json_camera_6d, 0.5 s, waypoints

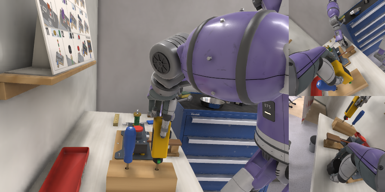R 100 171 819, -8 96 26, -43 20 -88, 44, tips 14 17 124, 24 76 125, 6 76 125, -11 43 56. L 46 86 478, -8 96 26, 6 27 -96, 37, tips 15 -21 124, 24 -73 125, 6 -73 125, -10 -40 63. Base. Camera 403, 9 -96 -26
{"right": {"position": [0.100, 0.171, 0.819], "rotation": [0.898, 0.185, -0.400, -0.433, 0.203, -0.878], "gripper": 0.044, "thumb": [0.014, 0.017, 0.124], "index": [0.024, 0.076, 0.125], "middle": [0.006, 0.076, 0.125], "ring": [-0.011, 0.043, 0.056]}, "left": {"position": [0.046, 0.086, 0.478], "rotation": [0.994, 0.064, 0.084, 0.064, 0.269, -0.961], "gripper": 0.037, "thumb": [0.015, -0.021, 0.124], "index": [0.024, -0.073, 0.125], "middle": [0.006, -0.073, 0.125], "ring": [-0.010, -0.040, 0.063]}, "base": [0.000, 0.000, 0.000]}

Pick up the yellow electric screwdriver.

{"right": {"position": [0.099, 0.175, 0.820], "rotation": [0.898, 0.187, -0.398, -0.432, 0.203, -0.879], "gripper": 0.051, "thumb": [0.014, 0.013, 0.124], "index": [0.024, 0.080, 0.125], "middle": [0.006, 0.080, 0.125], "ring": [-0.011, 0.043, 0.055]}, "left": {"position": [0.046, 0.086, 0.478], "rotation": [0.994, 0.064, 0.084, 0.064, 0.269, -0.961], "gripper": 0.022, "thumb": [0.017, -0.041, 0.120], "index": [0.023, -0.061, 0.123], "middle": [0.005, -0.062, 0.122], "ring": [-0.010, -0.040, 0.059]}, "base": [0.000, 0.000, 0.000]}
